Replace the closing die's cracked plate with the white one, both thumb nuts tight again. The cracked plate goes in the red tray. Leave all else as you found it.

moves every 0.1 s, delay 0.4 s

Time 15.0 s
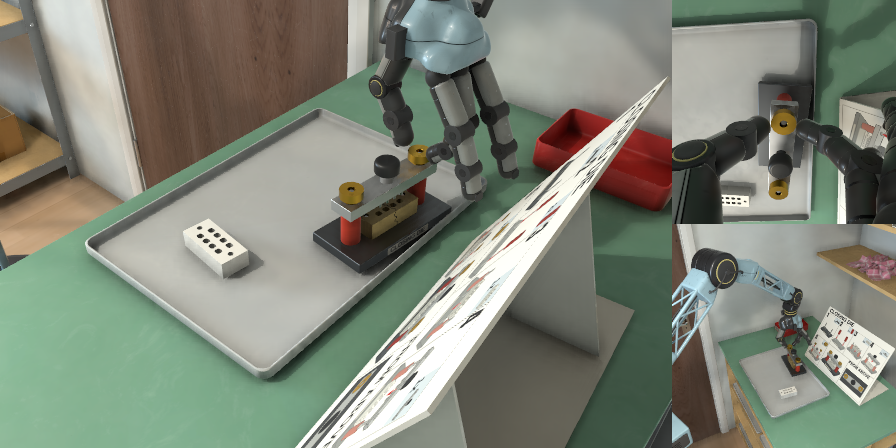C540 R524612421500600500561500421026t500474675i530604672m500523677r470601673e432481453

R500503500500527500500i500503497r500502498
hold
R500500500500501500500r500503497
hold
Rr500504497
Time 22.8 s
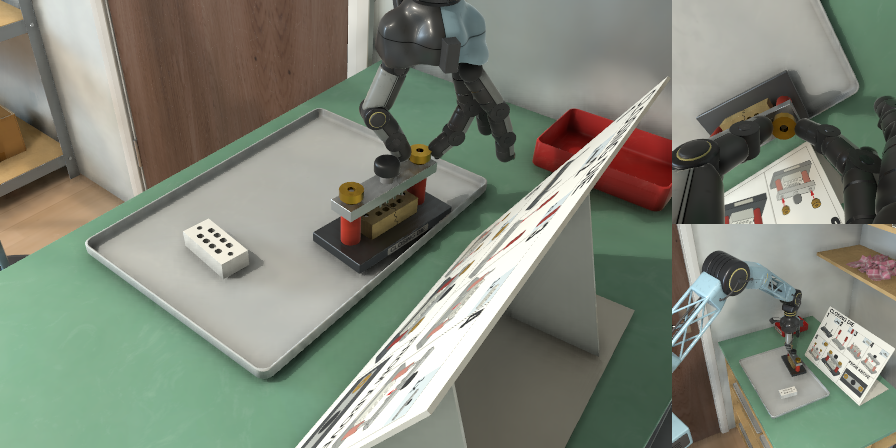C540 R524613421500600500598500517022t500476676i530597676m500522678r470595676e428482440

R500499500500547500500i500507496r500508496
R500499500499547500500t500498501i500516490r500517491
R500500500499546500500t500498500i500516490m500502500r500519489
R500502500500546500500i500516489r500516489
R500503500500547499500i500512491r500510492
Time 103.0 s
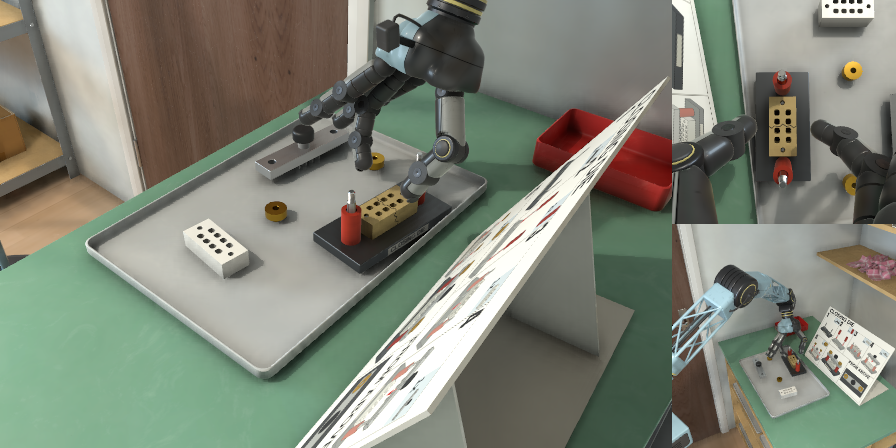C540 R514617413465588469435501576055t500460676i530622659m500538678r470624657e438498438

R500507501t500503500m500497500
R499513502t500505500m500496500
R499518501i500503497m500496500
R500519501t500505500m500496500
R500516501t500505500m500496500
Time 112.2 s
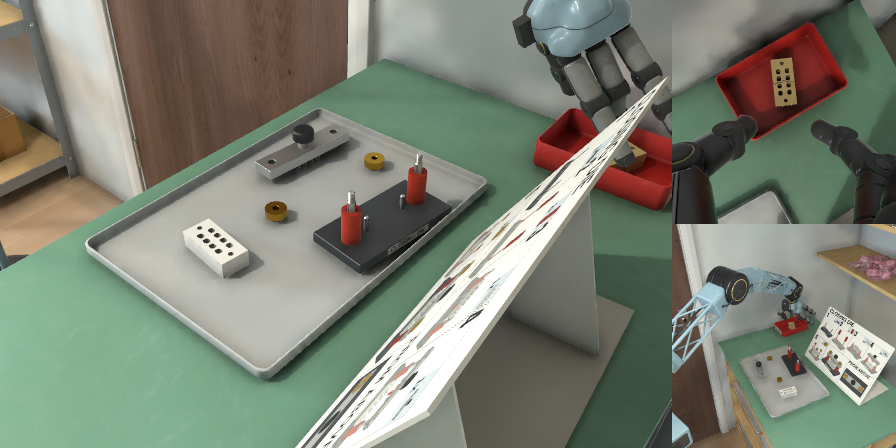C540 R575606438541590513528502404055t500460675i530625657m500538678r470618663e444501450

R446500482500515505500
R445501482499516504500
R444502482499516504500
R443504481499517504500
R442506480499517503500
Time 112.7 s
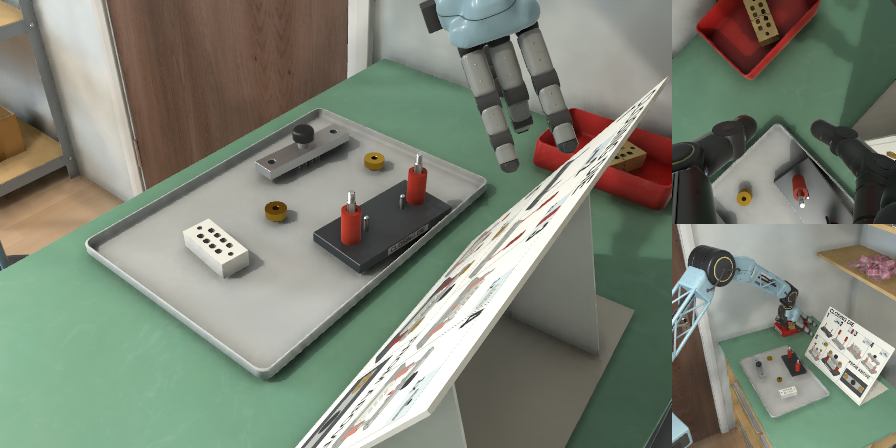C540 R548603429538593505502504400055t500460675i530625657m500538678r470625657e430479453

R442506480499517502500
R442506480499517502500
R442506480499517502500
R442506480499517502500
R442507481498517501500
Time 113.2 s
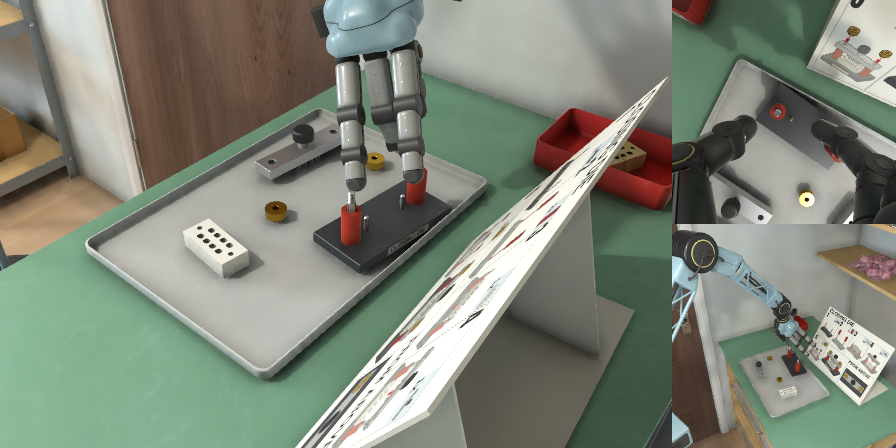C540 R517605419533594493471503404055t500460675i530625657m500538678r470625657e418464460

R445510482498517501500
R448513482498516500500
R452518483498514500500
R457522485498513500500
R470525490499509500500
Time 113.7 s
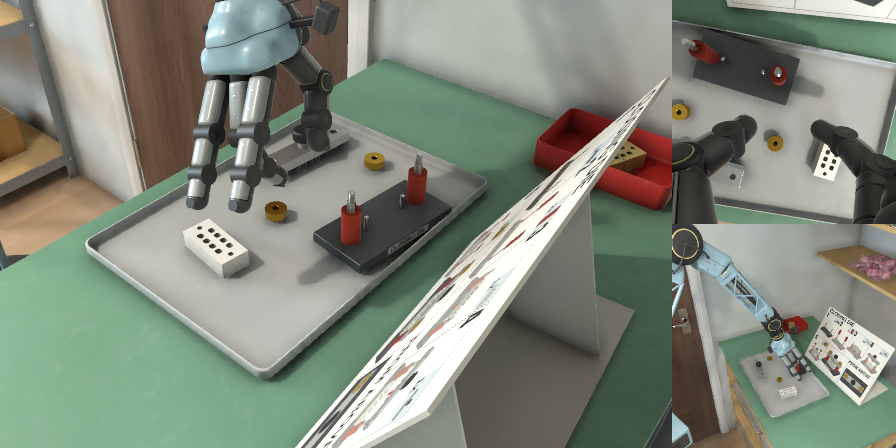C540 R485609408528594481442501419055t500460675i530625657m500538678r470625657e408455464

R484524495499505500500
R493515497
hold
hold
hold
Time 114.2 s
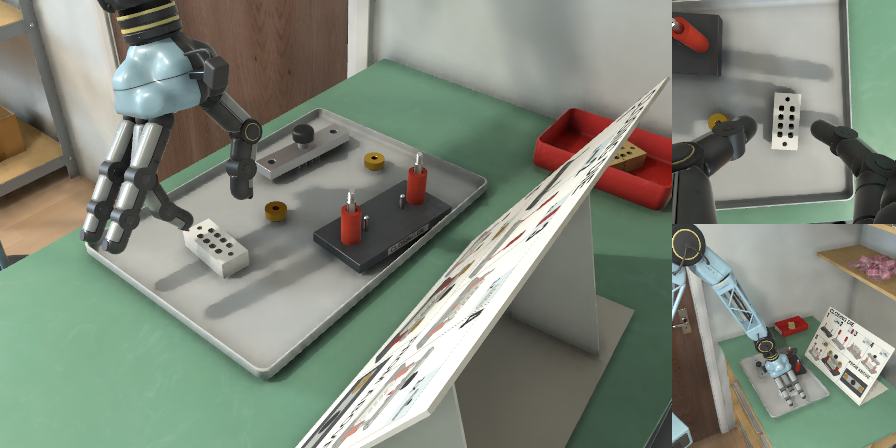C540 R464620401524593473426501433055t500460675i530625657m500538678r470625657e406454460

R502507500t500501500m500499500
R503514500t500504500m500495500
R503518499
R502519499t500504500m500495500
R500515500t500504500m500495500
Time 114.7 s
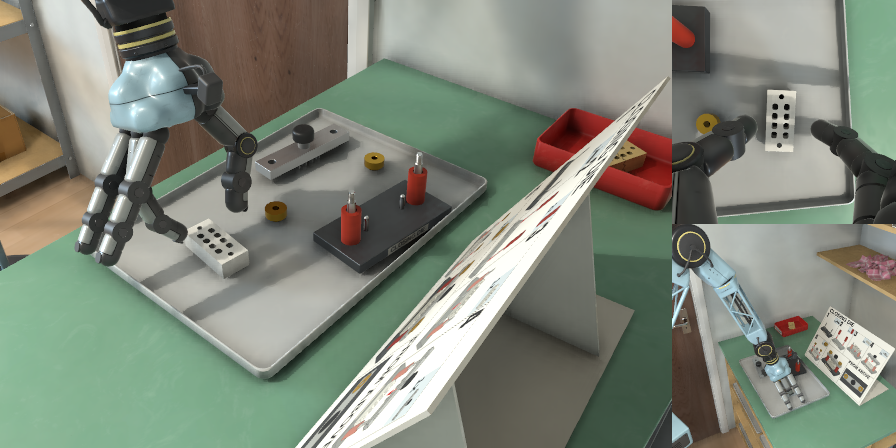C540 R463622401524593473425500434055t500460675i530625657m500538678r470625657e408456458

R500511500t500504500m500496500
R500505500t500504500m500496500
Rt500504500m500496500
Rt500504500m500496500
R499500500500499500500t500504500m500496500
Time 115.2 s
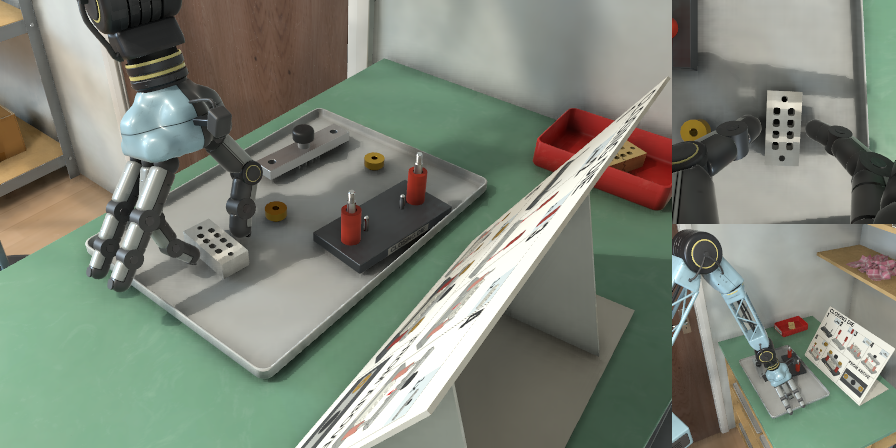C540 R464631401524593472425500434044t500465675i530625657m500532678r470625657e413461452

Rt500504500m500496500
Rt500499500m500499500
Rt500505498i500498502m500491497r500498502
R500499500t500512496i500494505m500481493r500494505
R500498500t500517495i500491508m500474490r500493506
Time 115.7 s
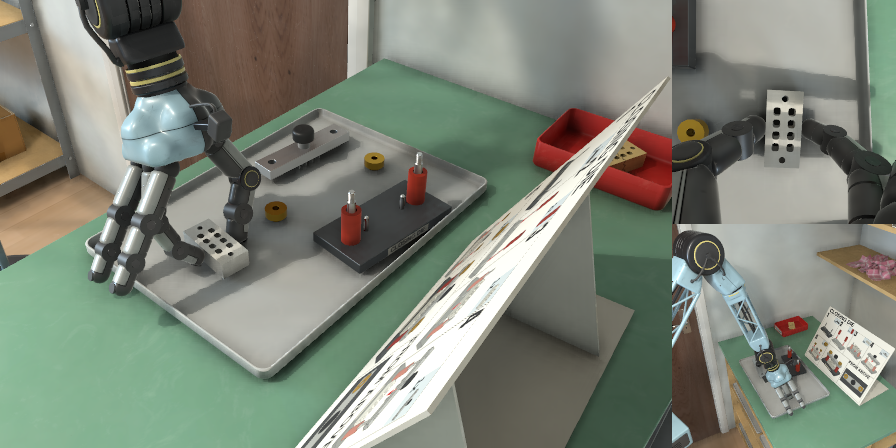C540 R464632401524593473425500433034t500470675i530625657m500527678r470625657e413462451

R500495500i500491507m500476491r500492506
R500487500t500517495i500492506m500476491r500492506
R501479500500497502500i500492506r500492506
R506477502497485507500t500516495i500492505r500492505
R512479503493472512500i500492505r500492505
R516483504491463515500m500475491r500492505e504499524
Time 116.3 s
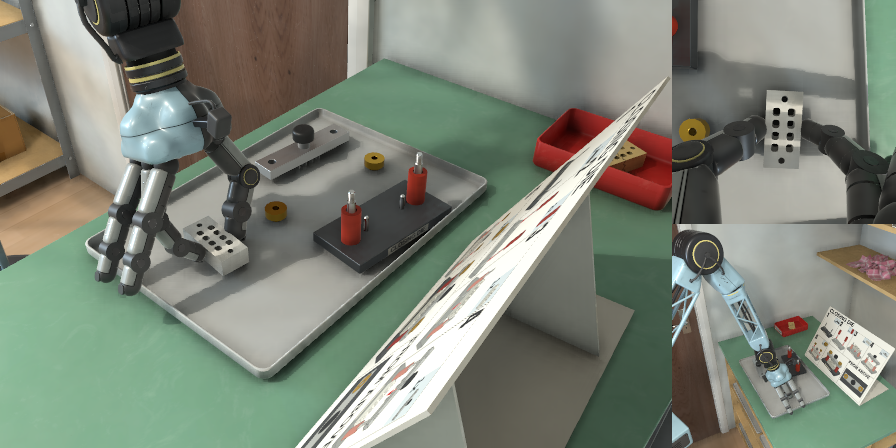C540 R464631401524593473425500433030t500471675i530616665m500525677r470617664e413461451

R518487504492459517500i500494504r500492505e504501515
R518490503492457517500i500494503r500492504
R518490505493456517500
R517489505494457517500
R517489503495458517500i500497501r500496502
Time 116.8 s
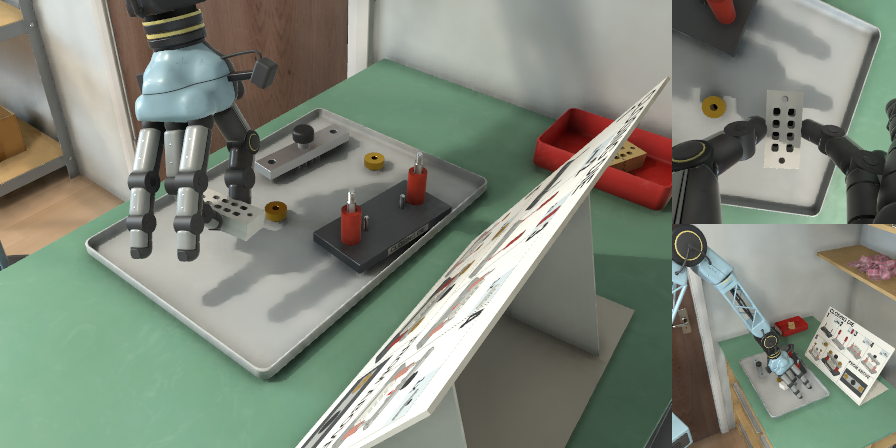C540 R469620402519595473463482409030t500472675i530605671m500525677r470605671e411457463

R518490504496458517500i500496502
R518490505497457517500
R517490504498457517500
R518490504498457516500
R518490504499457516500
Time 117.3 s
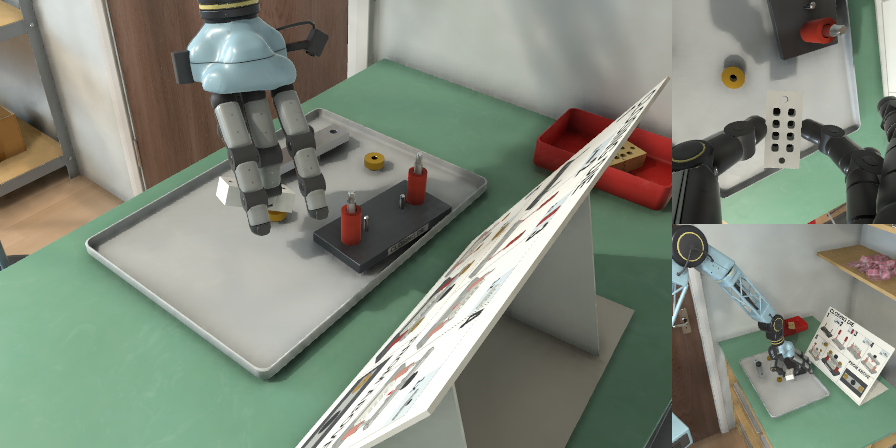C540 R478615404509596474548473417030t500472675i530598675m500525677r470597675e412458464

R518490505500457517500
R517490504501457517500
R518490504502457516500
R517490504503458516500
R517491504504459516500
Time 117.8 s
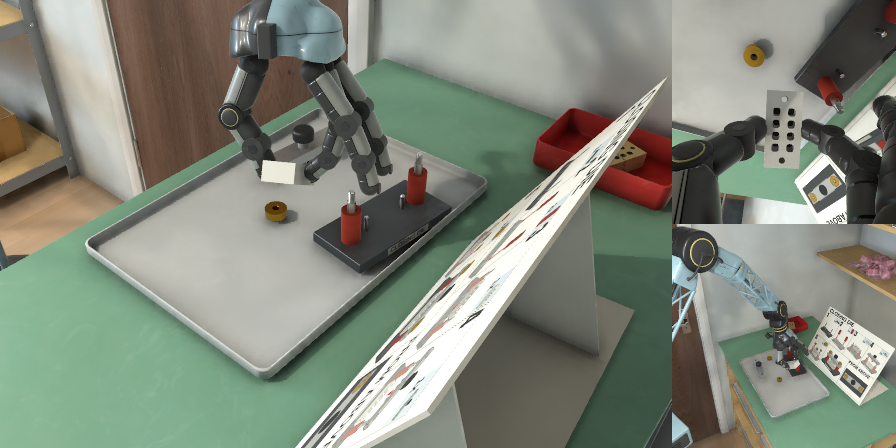C540 R488609407500597474598495482030t500472675i530596676m500525677r470595676e412460455

R517491504504459516500
R516491504505459516500
R517492505506459515500
R517493504506459515500
R516494504507460515500
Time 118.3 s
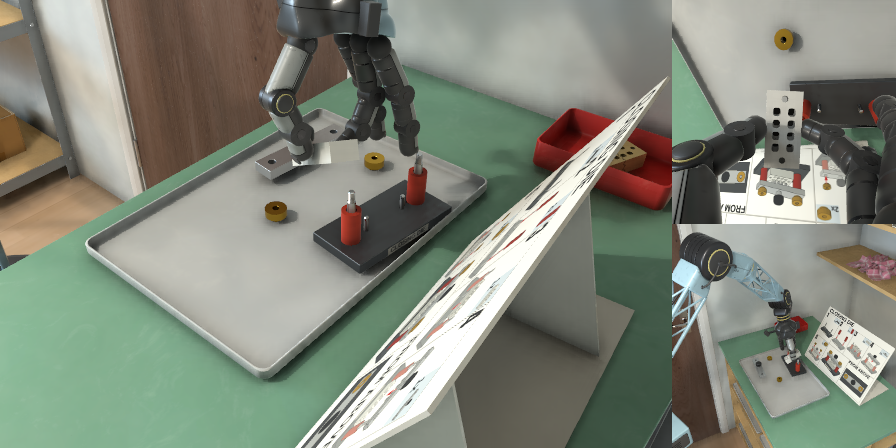C540 R497604409491596475578523558030t500472675i530596676m500525677r470595677e414465445

R516496504507461515500
R517499503508461515500
R517504504509460515500
R516512504509462515500
R514525504509466513500
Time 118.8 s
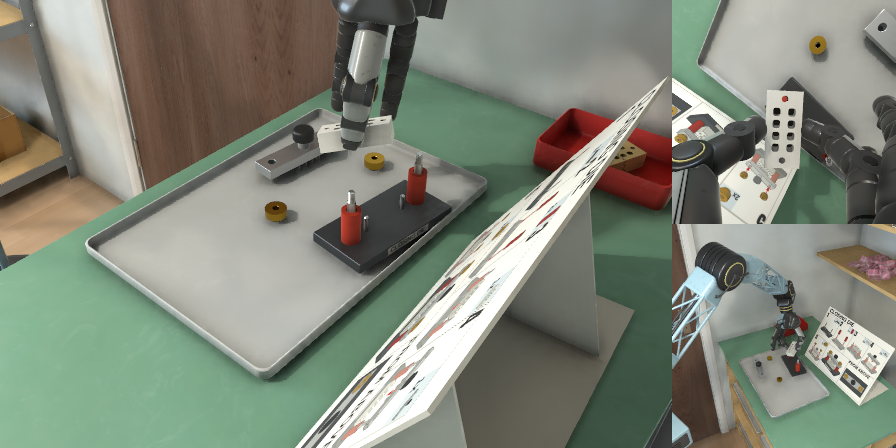C540 R505599411482595476507526596030t500472675i530596676m500525677r470595677e419473437

R511534504507474510500e518533488
R505535501503487505500
R501526501501496501500
R499513501
hold
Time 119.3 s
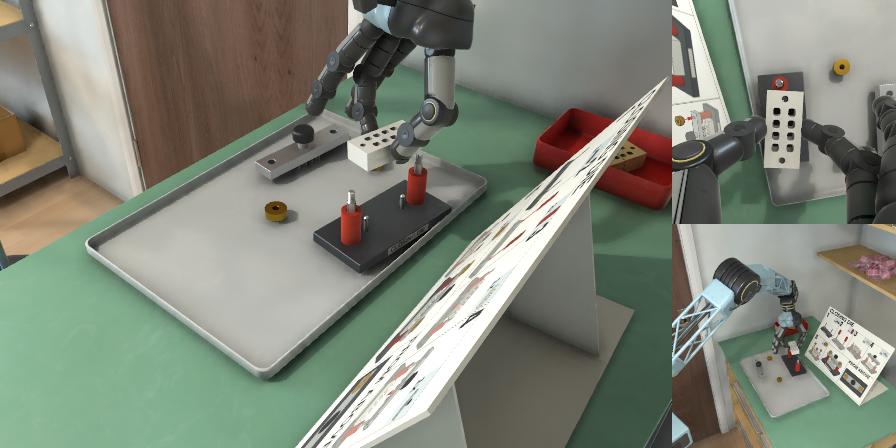C540 R514607413474594476439503579030t500472675i530596676m500525677r470595677e428487430

hold
hold
R499508499
R499517498500499500500
R500522498
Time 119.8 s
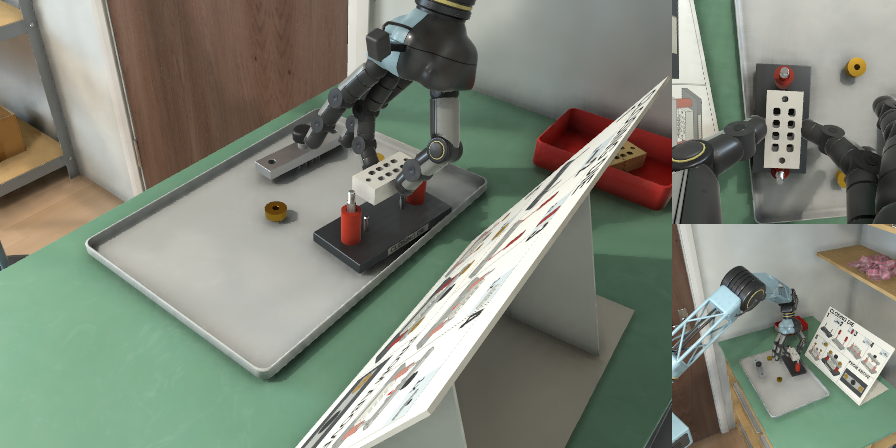C540 R514616413473593476433500575030t500472675i530596676m500525677r470595677e432495428

R500520500
R500518501
R500516500
R500509500
hold
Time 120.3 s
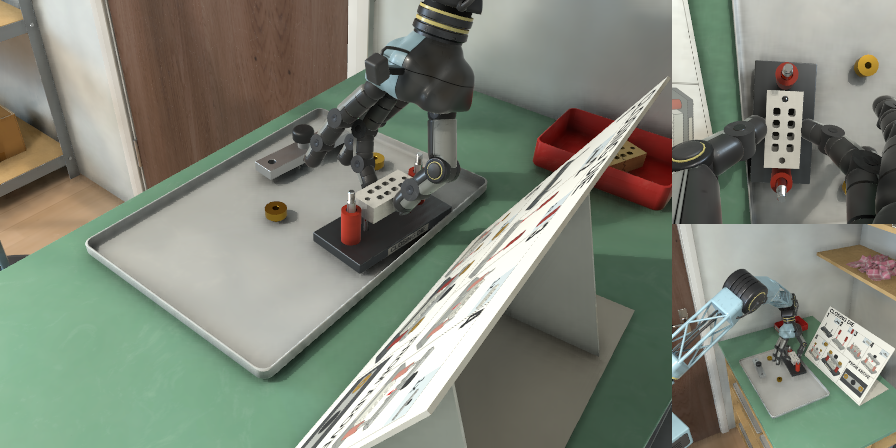C540 R514623412473593476433500574030t500472675i530596676m500525677r470595677e434498427

hold
hold
R500502500t500508498m500487496
R500502500500499500500t500499500m500499500
Rm500501500
R499500500t500499500
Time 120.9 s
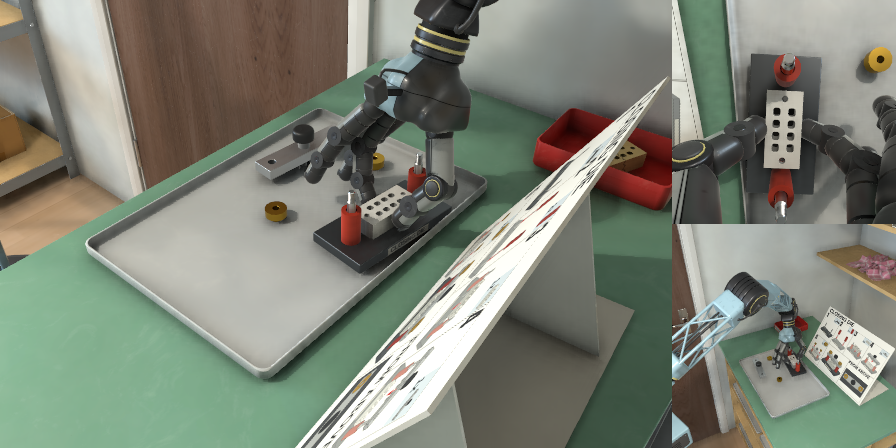C540 R514628412473593476433500574030t500472675i530596676m500525677r470595677e435502427

R499491500t500499500
R499480501t500499500m500501500
R497470505500497500500t500495500i500502499m500505500r500502499
R492468511500494500500t500493500i500515492m500508500r500516491
R483475524500489500500t500495500i500517490m500506500r500519489
R475484535500483500500i500516490r500519488
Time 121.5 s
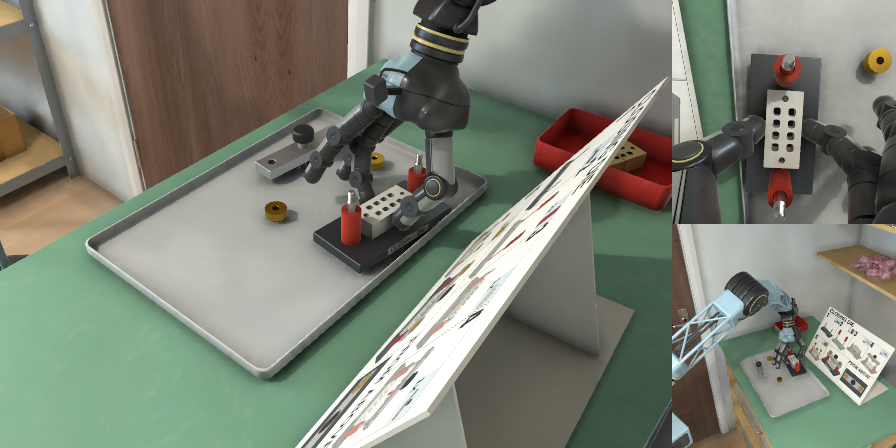C540 R514627412473593476432500574034t500470675i530596676m500527678r470595677e435501427

R470492543499479500500i500514490r500516489
R468498547499478500500i500513490m500501500r500512491e483470517
R466503549498477501500e486475518
R466506547498478502500i500505495r500503497e490479521
R472505539498482502500
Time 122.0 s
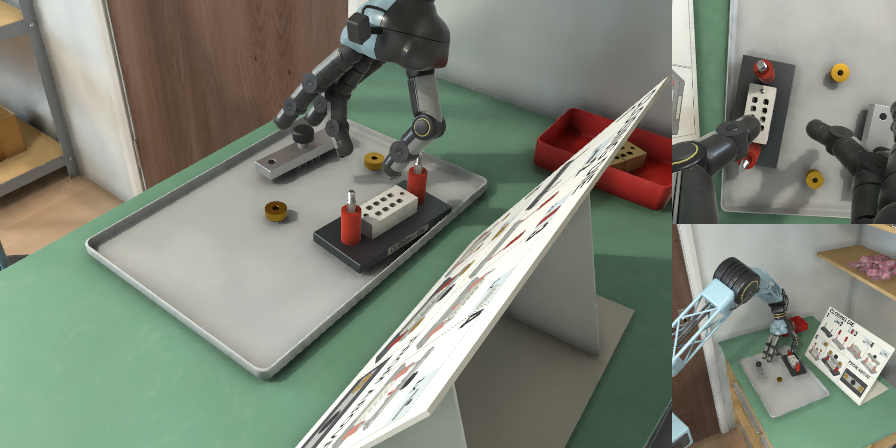C540 R507614422478593471421500561046t500464675i530611668m500534678r470612667e427485432

R481504528499487502500i500502498
R490503514500493501500r500504496
R497501504500498501500
hold
hold
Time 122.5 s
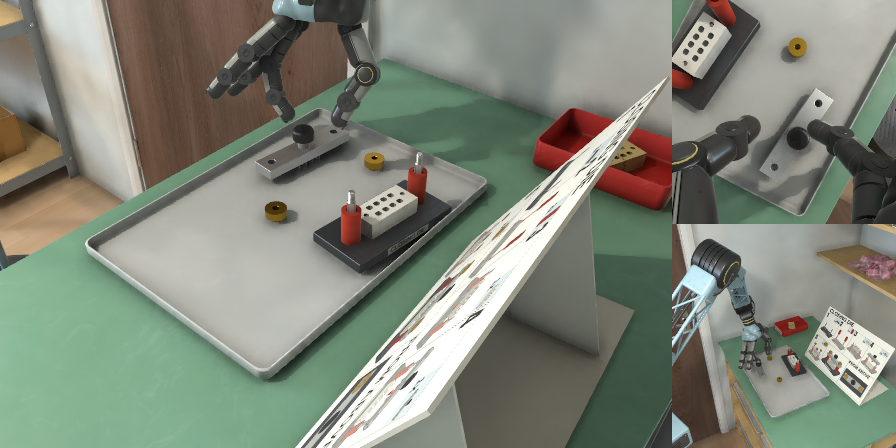C540 R491615447491592461403501525047t500464675i530623658m500534678r470622659e420471443

R499506500t500501500m500499500r500503497
R499511500500501500500t500504500m500495500
R499516500
R499517501
R499514501t500504500m500496500
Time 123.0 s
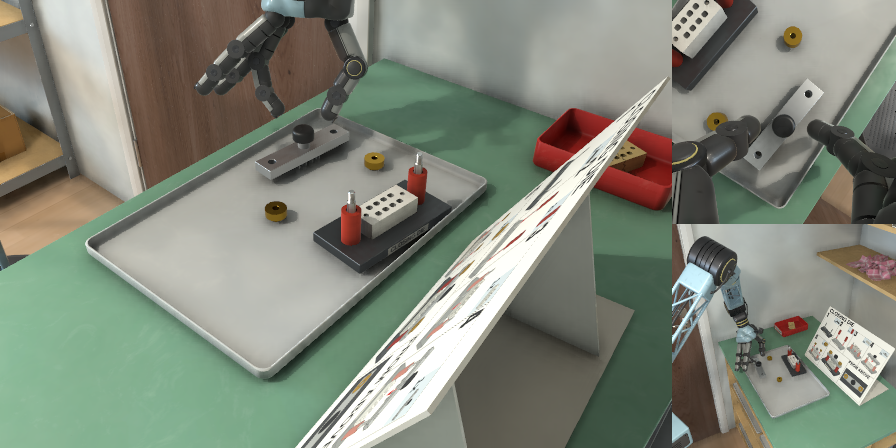C540 R489616450493591460402500518047t500464675i530625656m500534678r470622660e420470445

R500509500m500496500
R500504500t500504500m500496500
Rt500504500m500496500
Rm500496500
Rt500504500m500496500
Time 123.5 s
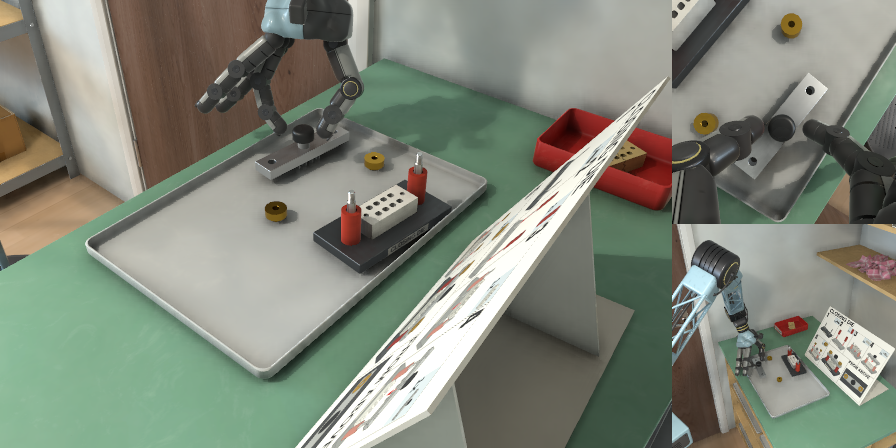C540 R488624451492591460402500519038t500468675i530625656m500529678r470621660e424475445

Rm500496500
Rt500504500m500496500
R500500500500499500500t500498500m500496500
Rt500503499i500499501m500494498r500503497
R500499500t500510497i500494505m500484494r500500499
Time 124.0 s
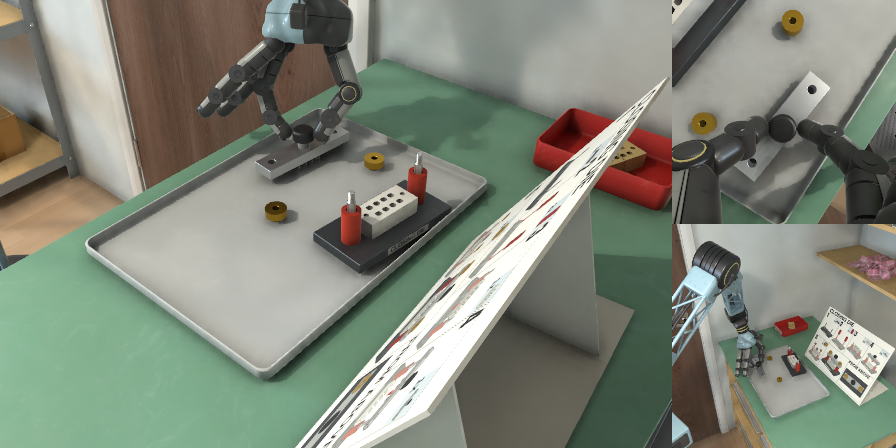C540 R488625451492591460402500519028t500473675i530625656m500523678r470621660e425475445

R500496500t500518494i500493506m500475489r500496503
R500488499t500519493i500493506m500474488r500494505
R502479496t500519493i500492506m500473488r500494504
R508473487i500492506r500496503
R516471476i500492506r500496502
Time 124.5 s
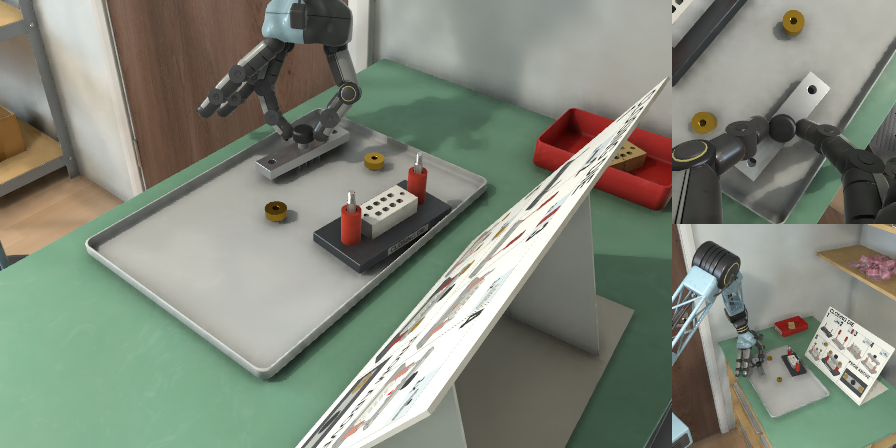C540 R488625451492591460402500518023t500474675i530624658m500520678r470620661e425475445

R523472465i500492505r500495503
R527475458500501500500i500492505e495504480
R529478455i500492505r500494504
R528481456i500492505r500494503
R522484465i500492504
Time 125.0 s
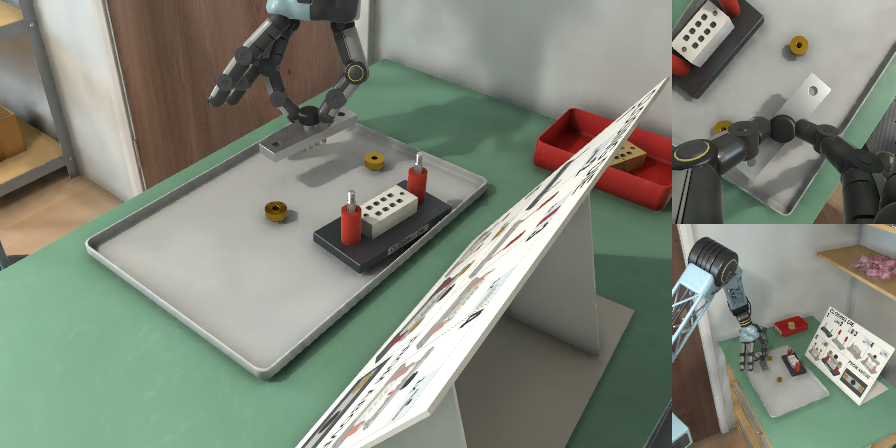C540 R492614445493591460402500518021t500475675i530612667m500520677r470610669e419470443

R516489476
R509494488r500496502
Ri500497501r500495502
hold
hold
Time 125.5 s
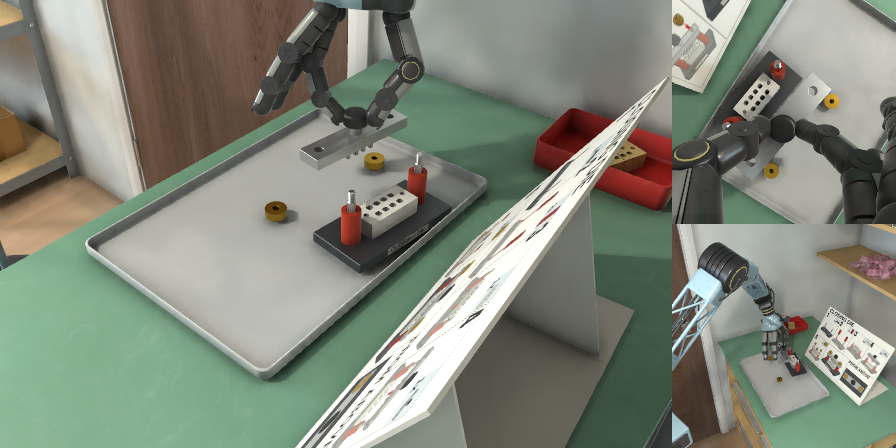C540 R505603423492592461402499519021t500475675i530600674m500520677r470601674e418473434

R505499495r500498501
R509499489500499500500
R511501486500498500500
R511503487500497500500
R508503491
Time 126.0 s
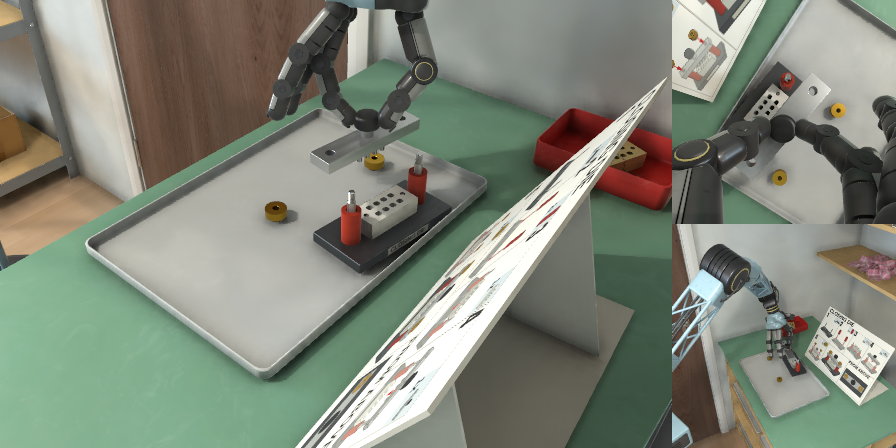C540 R508601420492591460402500519021t500475675i530595676m500520677r470596676e418474433

R505502494
R502505498
R501510500
R500516500
R499519500
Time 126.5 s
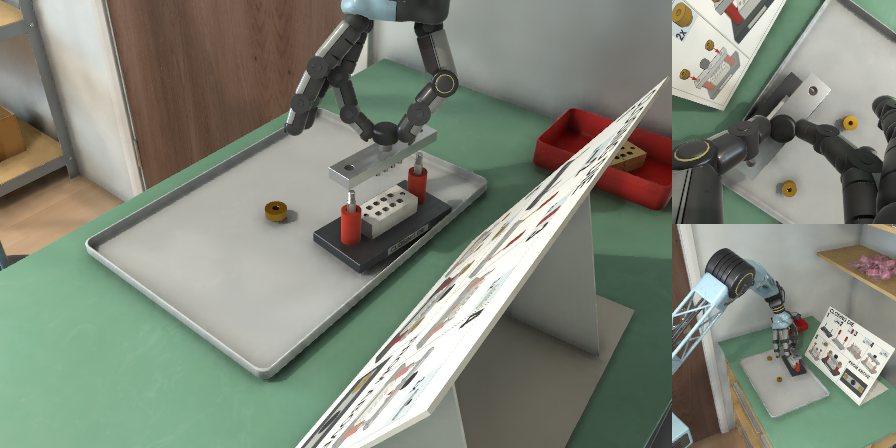C540 R513602414493591460401500516021t500475675i530595676m500520677r470594676e420478430

R499518500
R500516501
R500509501
hold
hold
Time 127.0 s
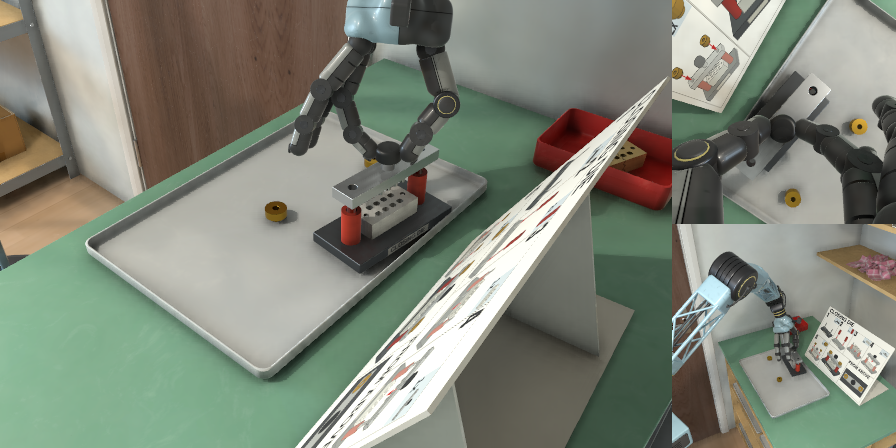C540 R513609413493591460401500516021t500475675i530595676m500520677r470594676e423481430

hold
R500503500t500509497m500486495
R500503500500499500500t500501500m500499500
Rt500499500m500501500
R499502500t500499500
R499493500t500499500
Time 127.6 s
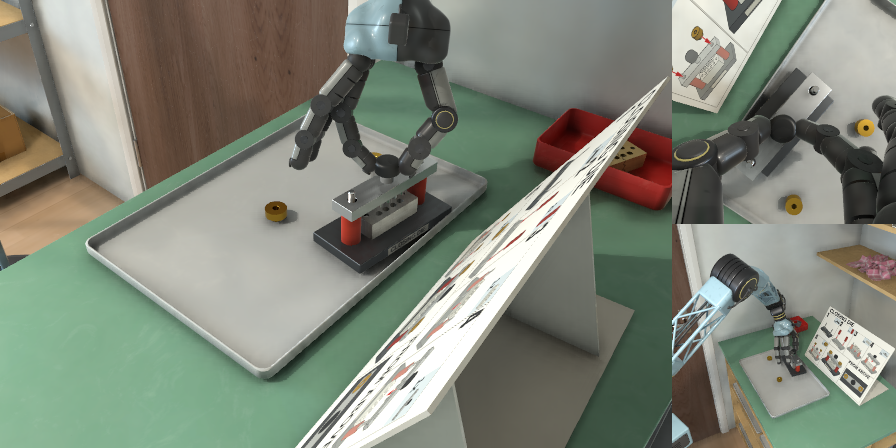C540 R513612413494591460401500516021t500476675i530595676m500520677r470594677e424483430

R499483503502501500500t500499500m500500499
R499483518507505497500t500495500i500502499m500504500r500502499e490491495
R499493535513511494500t500491500i500515492m500510500r500516492e490493492
R498505546517516493500t500490501i500517491m500511501r500517491e493498490
R498514551519517494500t500494500i500516490r500516490
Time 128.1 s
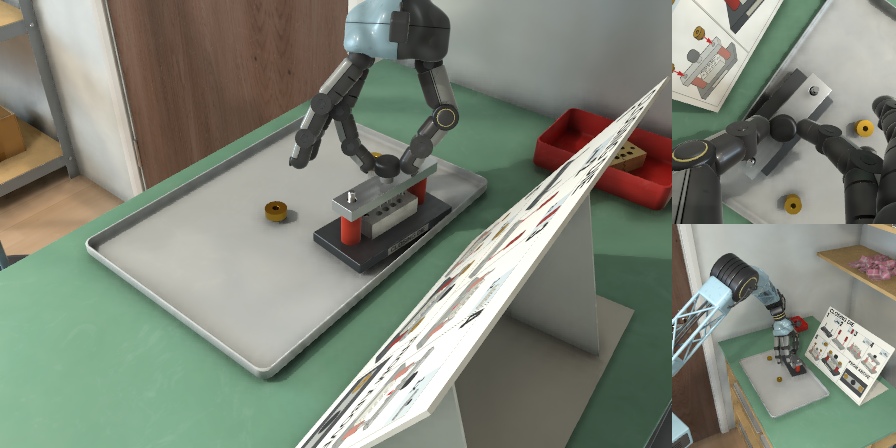C540 R513611413494591460401500515025t500474675i530595676m500522678r470594677e424482430

R498524548518516495500i500516489r500513491
R499529541516514496500t500499500i500513490m500502500r500513490
R499530527511509498500i500510492r500511491
R499527514507505499500
R499517506i500505496r500504496
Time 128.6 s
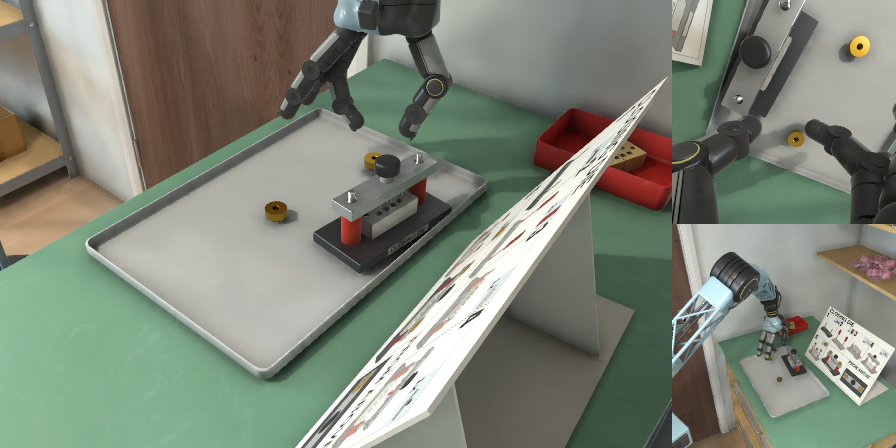C540 R513612435498599486408503539045t500465676i530612667m500532678r470611667e420480426

Rr500505496
Ri500504496
Ri500501499
R500501500t500501500m500498500r500501499
R500506501m500499500
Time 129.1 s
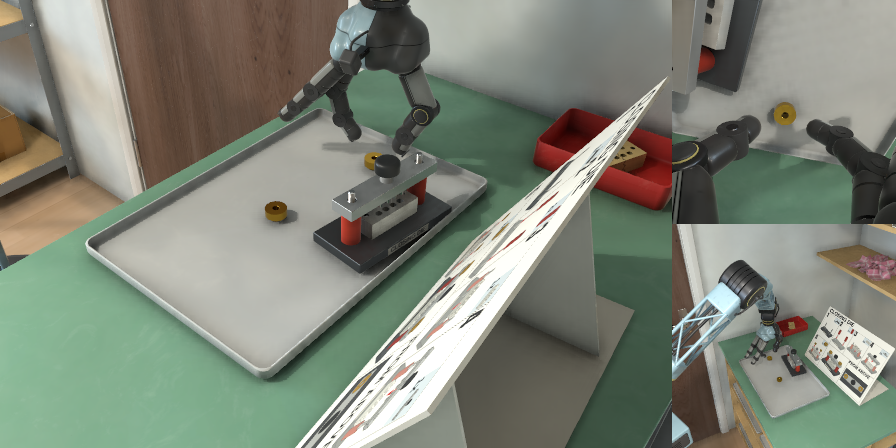C540 R513624445500600499414500550046t500464676i530623659m500534678r470621660e423487423

R499511500t500505499i500498502m500492498r500497502
R499516500t500501500i500499500m500499500r500499500
R499516500t500503500m500498500
R500513500t500506499i500498502m500491498r500499501
R500508500t500500501i500502499m500500501r500501499
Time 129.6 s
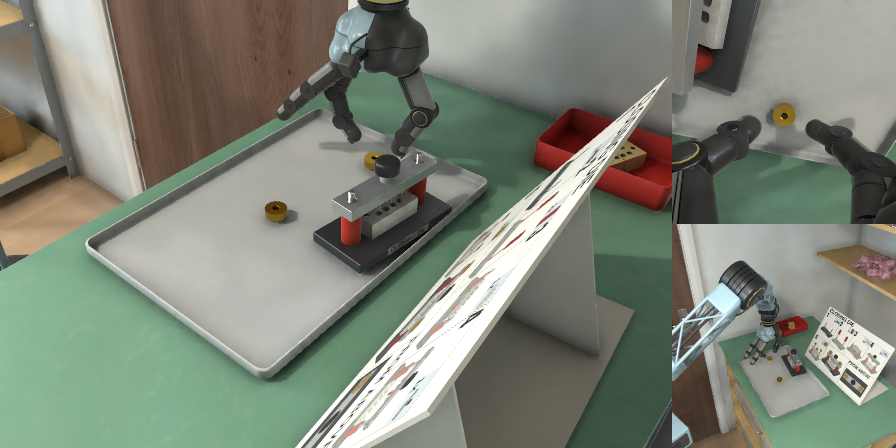C540 R513626446500600500413500550045t500465676i530625657m500533678r470625657e423487422

R500504500t500502500i500501500m500497500r500501500
Rt500499501m500504502
hold
hold
Rt500502500m500497500
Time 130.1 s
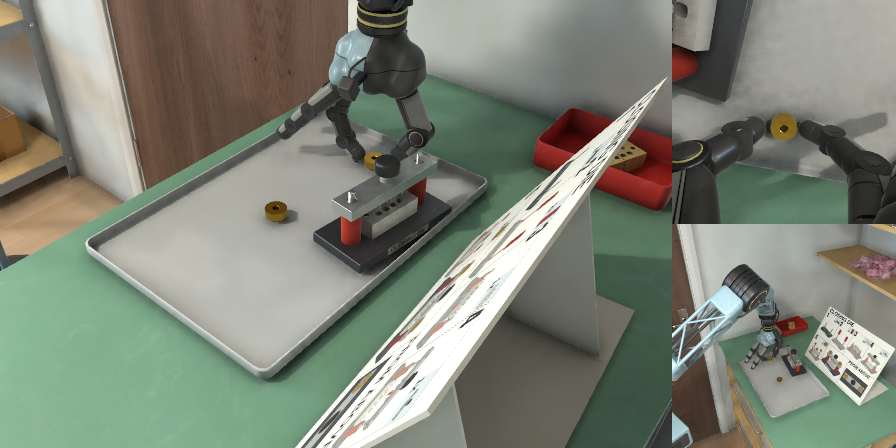C540 R513632445500600500413500550034t500469675i530624657m500526677r470623658e426491422

R500500500t500504500m500495500
Rt500505500
Rm500495500
R500500500500499500500t500505500m500495500
Rt500505500m500495500
Rt500501500m500499500
R500500500t500504499i500499501m500491497r500499501
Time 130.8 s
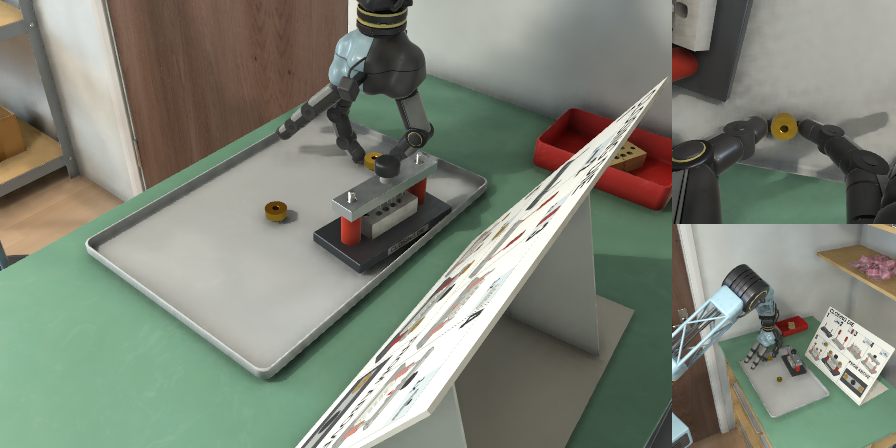C540 R513632445500600500413500550029t500472676i530624657m500524678r470625657e426491422

R500499500t500509496i500495504m500483493r500495504
R500496500t500514494i500492507m500477490r500491507
R500487500t500514495i500492506r500492507
R500478499500503500500t500514495i500492506r500492506
R502470494500514500500i500492506m500479492r500492506
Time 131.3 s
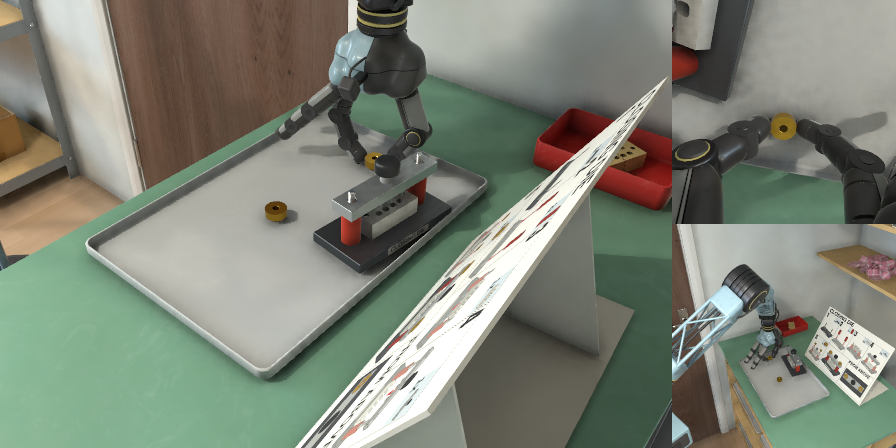C540 R513632445500600500413500549024t500474676i530624657m500522679r470625657e426491422

R505467488500527500500i500492505r500492506
R507470484500537500500i500492505r500492505
R508477483500542500500i500492505
R508483482500544500500i500492505r500498501
R508487482500544500500i500493504r500496502
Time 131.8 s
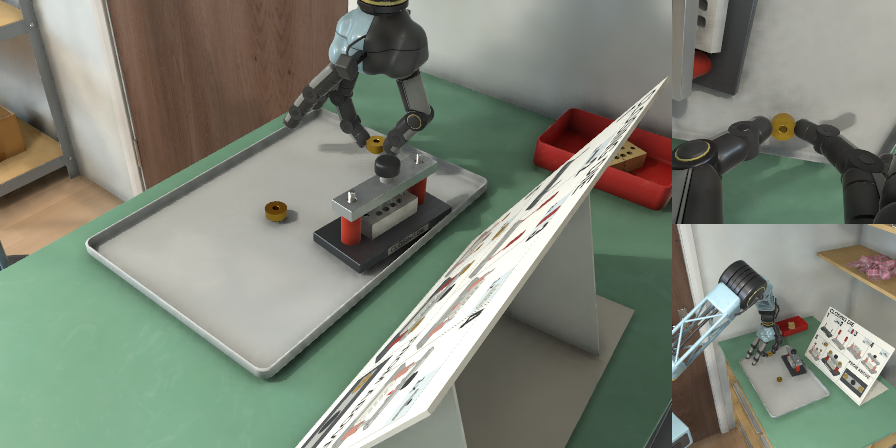C540 R513624445500600500418500557021t500476675i530613666m500520677r470613667e423486423

R509488481500544500500r500495503
R509490482499544500500
R508490482499544500500i500498501r500496502
R508490483500544500500
R508490481500544500500
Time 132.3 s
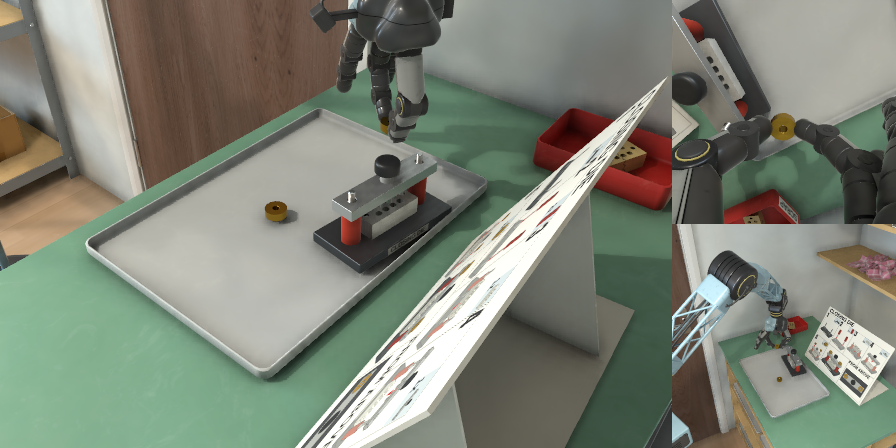C540 R517612435500600500481500598021t500476675i530601674m500520678r470605671e421479429

R509491481499544500500i500498500r500498501
R508493482499544500500
R507498484499541500500
R506508487500531500500i500498501
R504515492500519500500e508511498
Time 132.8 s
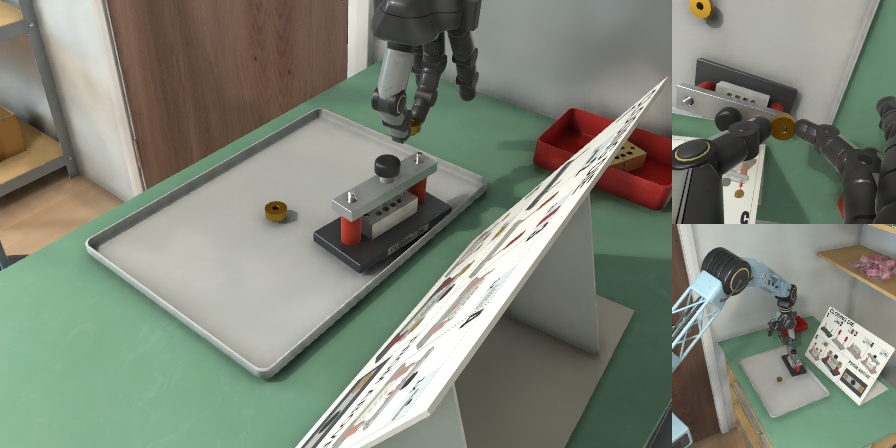C540 R522606425500600500561499579021t500476675i530598675m500520678r470599675e423478436

R501512496499509500500
hold
hold
hold
R499500505
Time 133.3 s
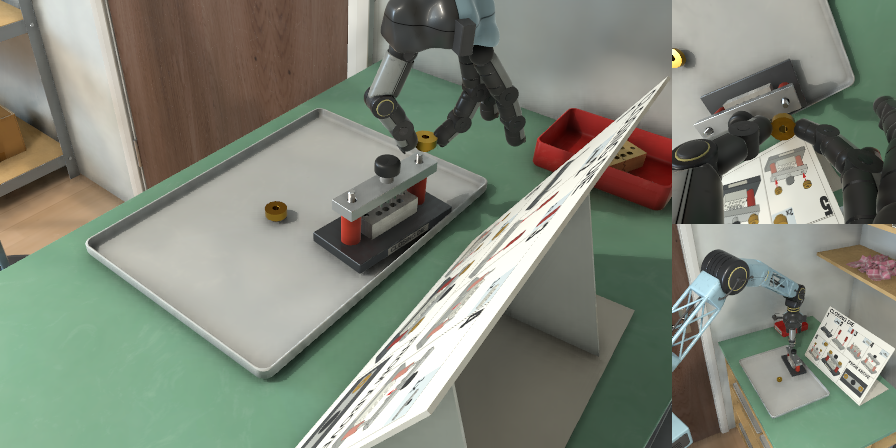C540 R525608418500600500596500527021t500476675i530595676m500520678r470598676e428481439

R497500511
R498501510
R499502505
R499505502501501500500
R499507501
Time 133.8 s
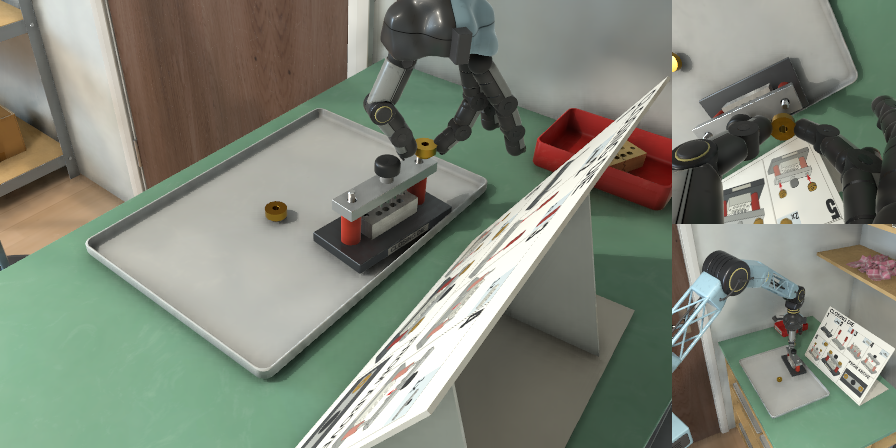C540 R525609418500600500597500525021t500476675i530595676m500520678r470598676e428482440

R500509500
R500509500500503500500
R500506500500520500500
R499502500500538500500
R500502500500547500500
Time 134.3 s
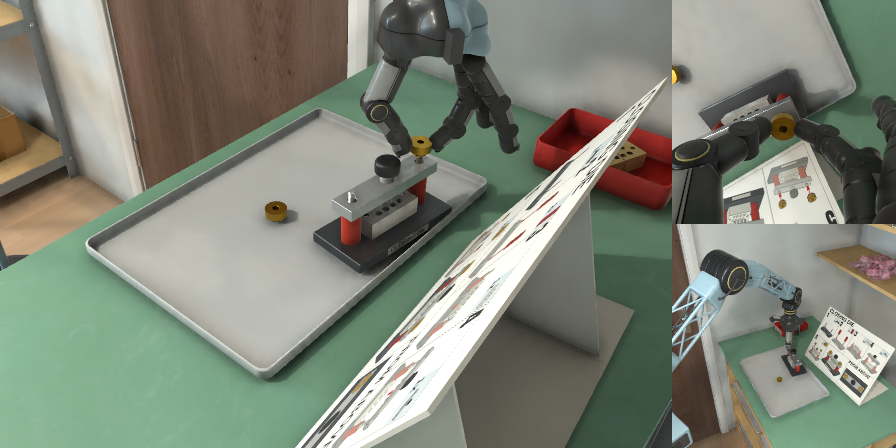C540 R524611421500600500597500524021t500476675i530595676m500520678r470598676e428481441

R500502500499549500500
R500502500499549500500
R500502500500549500500
R500502500500549500500
R500502500500549500500
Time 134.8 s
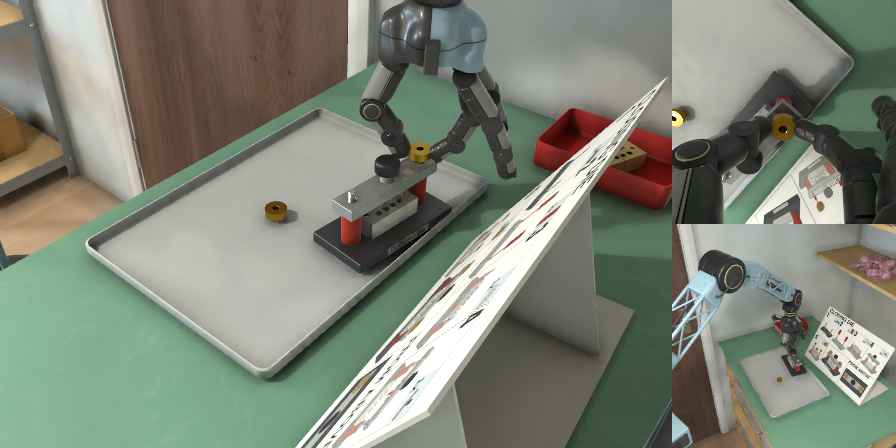C540 R524614421500600501597500477020t500476675i530595676m500520677r470598676e430482445

R500501500500549500500
R500501500500549500500
R500502500499549500500
R500501500499538500500
R500501500500519500500
